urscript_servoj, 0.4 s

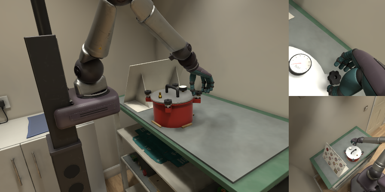R joints 72 42 58 113 112 -16 -151, 517 -159 159, 0 0 -100, 100 1 0, 50, tips 15 14 124, 21 79 125, 4 80 125, -13 80 122, -28 82 109. Torso joints 768. Base. Camera -138 -818 471, 45 83 -33, 86 -50 -8
servoj([1.2560, 0.7340, 1.0054, 1.9703, 1.9550, -0.2854, -2.6412])
rq_move(122)
set_thumb([0.015, 0.014, 0.124])
set_index([0.021, 0.079, 0.125])
set_middle([0.004, 0.080, 0.125])
set_ring([-0.013, 0.080, 0.122])
set_little([-0.028, 0.082, 0.109])
set_torso([0.768])
set_base([0.000, 0.000, 0.0000])

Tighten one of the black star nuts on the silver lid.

servoj([1.2472, 0.7276, 0.9936, 1.9751, 1.9478, -0.2751, -2.6272])
set_thumb([0.014, 0.013, 0.124])
set_middle([0.003, 0.079, 0.125])
set_base([0.000, 0.000, -0.0001])
